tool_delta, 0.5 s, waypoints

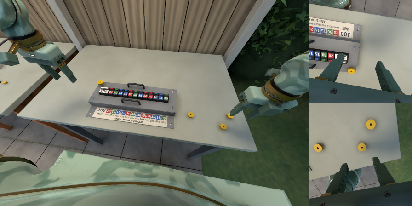R 330 346 181, -2 100 1, 98 2 -20, 51. L -353 279 307, 0 100 -1, -97 0 22, 66. Base. Head 9 56. Camera 491, 0 83 55, 100 0 0

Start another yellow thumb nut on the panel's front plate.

R499501584498499501500 L500501500 B500500500 E499500
